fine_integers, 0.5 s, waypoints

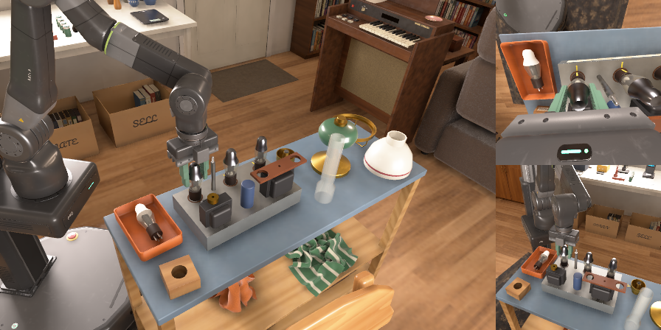R 541 -60 124, 0 0 -100, 70 71 0, 41. Camera 738 -740 747, -8 77 -64, 99 14 5
54141,-6039,12413,11953,29031,-35,4107

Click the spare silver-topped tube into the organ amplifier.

54077,-5982,11569,11977,29065,38,3139
